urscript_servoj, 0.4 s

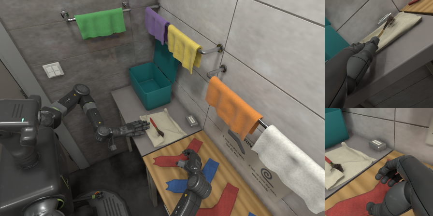R joints 69 41 -51 80 -77 59 -172, 589 -122 929, -24 64 -73, 89 45 11, 47, tips 15 16 124, 21 78 125, 4 78 125, -13 78 121, -28 80 109. L joints 73 55 -102 134 -8 -81 98, 460 175 809, 47 1 -88, -88 -1 -47, 28, tips 55 -104 74, 26 -140 102, 5 -153 101, -18 -144 98, -39 -121 88. Torso joints 216. Base. Camera 310 -476 1755, 30 61 -73, 90 -44 0
servoj([1.2063, 0.7125, -0.8834, 1.3880, -1.3467, 1.0300, -3.0018]) # right
rq_move(131) # right
set_thumb([0.015, 0.016, 0.124]) # right
set_index([0.021, 0.078, 0.125]) # right
set_middle([0.004, 0.078, 0.125]) # right
set_ring([-0.013, 0.078, 0.121]) # right
set_little([-0.028, 0.080, 0.109]) # right
servoj([1.2736, 0.9570, -1.7717, 2.3467, -0.1410, -1.4060, 1.7136]) # left
rq_move(181) # left
set_thumb([0.055, -0.104, 0.074]) # left
set_index([0.026, -0.140, 0.102]) # left
set_middle([0.005, -0.153, 0.101]) # left
set_ring([-0.018, -0.144, 0.098]) # left
set_little([-0.039, -0.121, 0.088]) # left
set_torso([0.216])
set_base([0.000, 0.000, 0.0000])

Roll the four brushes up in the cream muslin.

rq_move(130) # right
set_middle([0.004, 0.077, 0.125]) # right
set_little([-0.027, 0.080, 0.109]) # right
servoj([1.2702, 0.9577, -1.7728, 2.3435, -0.1455, -1.4029, 1.7156]) # left
rq_move(180) # left
set_index([0.027, -0.143, 0.097]) # left
set_ring([-0.018, -0.145, 0.098]) # left
set_little([-0.040, -0.123, 0.085]) # left
